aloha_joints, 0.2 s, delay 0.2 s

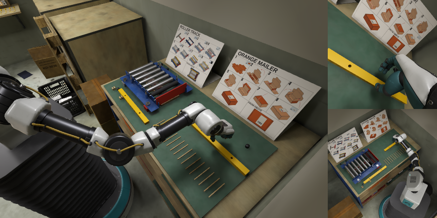R joints 29 52 59 49 -59 -5, 487 -668 83, 0 0 -100, 94 -34 0, 34, tips 15 22 124, 24 71 126, 6 71 126, -10 40 66, -21 39 60. Torso joints 332. Base. Camera 5 -761 757, 53 43 -73, 58 -81 -6
[0.508, 0.915, 1.034, 0.847, -1.033, -0.088, 0.35, 0.015, 0.022, 0.124, 0.024, 0.071, 0.126, 0.006, 0.071, 0.126, -0.010, 0.040, 0.066, -0.021, 0.039, 0.060, 0.332, 0.000, 0.000, 0.000]

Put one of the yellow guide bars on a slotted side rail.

[0.539, 0.837, 0.882, 0.812, -0.918, -0.176, 0.29, 0.015, 0.027, 0.124, 0.024, 0.065, 0.126, 0.006, 0.066, 0.126, -0.010, 0.040, 0.066, -0.021, 0.039, 0.060, 0.332, 0.000, 0.000, -0.001]
